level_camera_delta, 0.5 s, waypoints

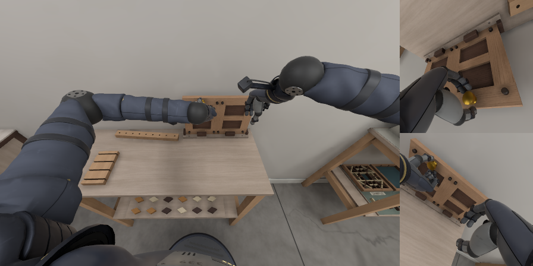R 185 315 374, 0 100 1, -1 -1 100, 32, tips 15 24 124, 24 70 125, 6 70 126, -10 40 66, -22 39 60. L 12 368 526, -2 0 100, -37 -93 0, 35, tips 14 -22 124, 24 -71 125, 6 -72 125, -10 -41 63, -22 -40 57. Base. Head 12 47. Camera 617, 0 73 68, 100 0 0

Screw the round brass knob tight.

R500500500500500500501t500501500i500500500r500500500l500500500 L500500499501501379499t500500500i500500500m500501500r500501502l501500502 B500500500 E501500
